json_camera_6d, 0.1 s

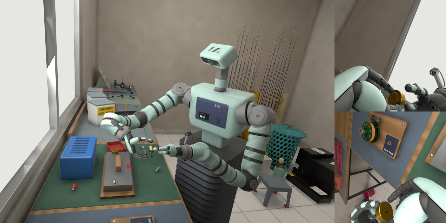R -66 145 785, 98 1 -20, -3 99 -10, 28, tips 13 11 105, 13 68 106, 5 36 62. L -54 146 783, -98 -1 21, 21 10 97, 13, tips 13 -22 105, 13 -57 105, 5 -38 53. Base. Camera 569, 12 -95 -29
{"right": {"position": [-0.066, 0.145, 0.785], "rotation": [-0.202, -0.100, -0.974, -0.032, 0.995, -0.096], "gripper": 0.028, "thumb": [0.013, 0.011, 0.105], "index": [0.013, 0.068, 0.106], "middle": [0.005, 0.036, 0.062]}, "left": {"position": [-0.054, 0.146, 0.783], "rotation": [0.027, -0.995, 0.097, 0.209, 0.100, 0.973], "gripper": 0.013, "thumb": [0.013, -0.022, 0.105], "index": [0.013, -0.057, 0.105], "middle": [0.005, -0.038, 0.053]}, "base": [0.000, 0.000, 0.000]}

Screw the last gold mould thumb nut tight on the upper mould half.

{"right": {"position": [-0.066, 0.145, 0.785], "rotation": [-0.202, -0.101, -0.974, -0.031, 0.995, -0.096], "gripper": 0.022, "thumb": [0.013, 0.017, 0.105], "index": [0.013, 0.063, 0.106], "middle": [0.005, 0.037, 0.062]}, "left": {"position": [-0.054, 0.146, 0.783], "rotation": [0.027, -0.995, 0.097, 0.209, 0.100, 0.973], "gripper": 0.000, "thumb": [0.014, -0.035, 0.101], "index": [0.014, -0.045, 0.101], "middle": [0.005, -0.038, 0.052]}, "base": [0.000, 0.000, 0.000]}
